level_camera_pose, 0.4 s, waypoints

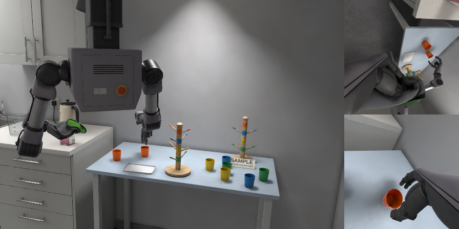R -168 659 2033, 3 99 -14, -26 14 95, 70, tips 15 5 124, 24 90 125, 5 91 125, -11 40 66, -27 38 59. L -548 477 1682, 88 -26 40, -31 -95 6, 2, tips 10 -31 125, 21 -48 125, 5 -48 126, -12 -43 56, -28 -40 51. Base. Camera 1568, 1 22 98, 100 -3 0
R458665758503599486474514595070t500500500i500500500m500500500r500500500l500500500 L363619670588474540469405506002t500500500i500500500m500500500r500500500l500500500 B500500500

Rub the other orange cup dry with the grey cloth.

R458675758503599486474514595069t500499500i500499500m500498500r500500499 L363619670588474540469405506000t507476492i499512495m500511494l500501500
